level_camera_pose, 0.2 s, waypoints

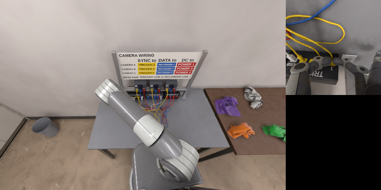R -153 937 678, 8 87 49, -100 7 3, 3, tips 0 -18 160, 30 125 157, 0 9 161, -30 124 158. Base. Camera 984, 0 79 62, 100 0 0
R462734419508587549400507503003t500500500i500500500m500500500r500500500 B500500500

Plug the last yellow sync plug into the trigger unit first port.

R462734419508587549400507503006t500497500i500501500m500502500r500501500
